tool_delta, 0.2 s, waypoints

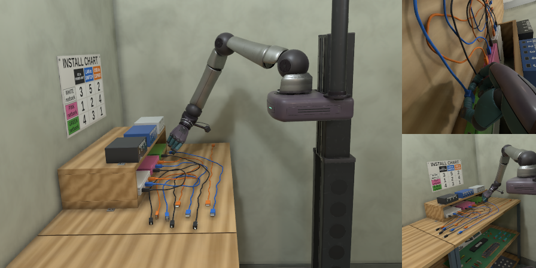R -154 462 1644, -56 83 1, -3 -1 -100, 4, tips 17 33 106, 18 59 108, 7 45 62, -10 43 56, -22 41 51. Base. Camera 496, -1 22 97, 100 5 0

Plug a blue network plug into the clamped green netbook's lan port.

R495500503500500500496t500504498i501494497m500500500r500500499l501499500 B500500500
